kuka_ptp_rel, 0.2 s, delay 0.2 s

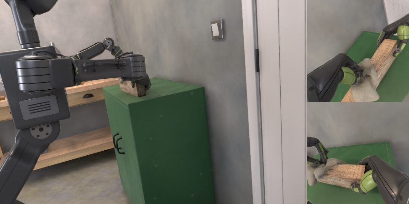R joints 84 -16 -96 70 -147 42 -50, 482 344 963, -2 80 -60, 100 3 0, 44, tips 14 14 124, 21 72 126, 4 73 126, -13 74 121, -27 74 109. L joints 66 80 -47 86 94 -72 -16, 485 482 1015, 1 -1 -100, -94 34 -1, 0, tips 16 -40 124, 22 -52 126, 4 -49 124, -12 -47 122, -28 -89 109. Torso joints 378. Camera 111 -957 1172, 31 92 -23, 93 -35 -14

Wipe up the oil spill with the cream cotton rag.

R: PTP_REL {A1 0.00, A2 0.02, A3 0.01, A4 0.07, A5 -0.03, A6 0.04, A7 0.03}
R: GRIP(29.2)
L: PTP_REL {A1 2.99, A2 0.09, A3 1.80, A4 0.27, A5 -0.25, A6 -4.68, A7 0.98}
